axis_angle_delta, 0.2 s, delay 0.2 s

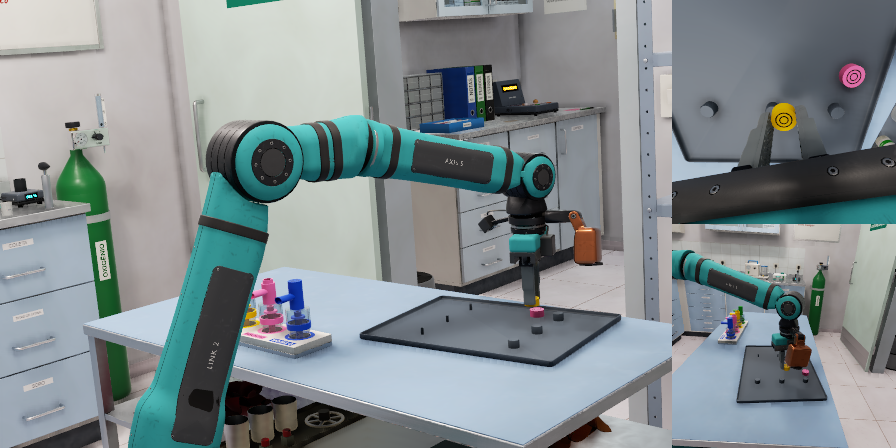R 793 -233 69, 0 0 -100, 96 27 0, 26. Camera -708 -1081 530, 74 65 -17, 64 -76 -8

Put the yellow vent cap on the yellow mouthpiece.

position: -5.4 10.7 2.0; rotation: 0.02 0.01 1.00 15.6; gripper: 0.0
